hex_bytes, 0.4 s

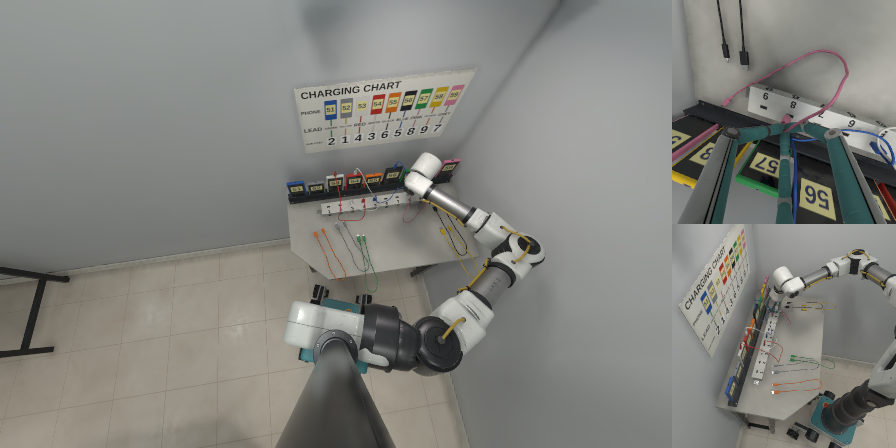R 334 995 548, 12 96 24, -99 10 11, 0, tips 0 -5 200, 6 3 201, -2 3 200. Base. Camera 1081, 0 93 36, 100 0 0

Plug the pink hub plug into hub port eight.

8077FA8017CE7F274BF66800800800800800800800800800800800800
